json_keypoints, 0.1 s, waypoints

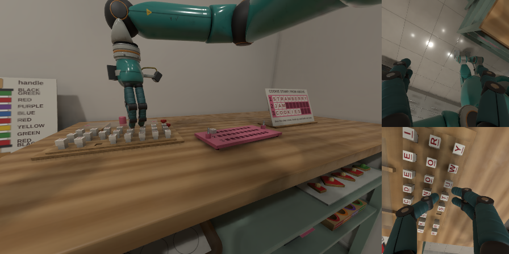R 511 -205 70, 0 0 -100, -99 17 0, 24, tips 0 -21 145, 12 20 146, -12 20 147. L 288 332 258, 0 0 -100, 0 -100 0, 126, tips 0 75 145, 12 -74 147, -12 -74 147. Base. Head -46 14. Camera 163 -67 136, 68 -70 -24, -72 -70 0
{"right": {"points": [510.8, -204.7, 190.4, 533.0, -208.7, 70.4, 489.5, -201.3, 70.3], "thumb": [0.0, -21.3, 145.3], "index": [11.5, 19.6, 146.5], "middle": [-11.5, 20.1, 147.0]}, "left": {"points": [288.3, 331.6, 378.2, 288.6, 258.6, 258.1, 288.4, 404.7, 258.3], "thumb": [0.0, 75.1, 145.4], "index": [11.5, -74.1, 146.5], "middle": [-11.5, -74.1, 146.5]}, "base": [0.0, 0.0, 0.000], "head": [-0.800, 0.245]}

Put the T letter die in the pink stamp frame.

{"right": {"points": [519.1, -190.9, 178.4, 541.7, -194.7, 58.5, 498.1, -187.3, 58.2], "thumb": [0.0, -21.4, 145.3], "index": [11.5, 19.8, 146.4], "middle": [-11.5, 20.3, 147.0]}, "left": {"points": [288.5, 331.6, 377.8, 288.7, 258.6, 257.8, 288.5, 404.7, 257.7]}, "base": [0.2, 0.1, 0.001], "head": [-0.788, 0.243]}
